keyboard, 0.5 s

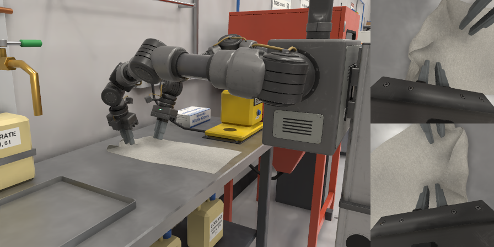R -109 366 1283, -25 94 -24, -68 1 73, 16. L -218 369 1225, 18 94 29, 85 0 -53, 16. Camera 405, 0 24 97, 100 0 0

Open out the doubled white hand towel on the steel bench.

R> a15 f7 s15 e6 L> a12 r6 s25 q6
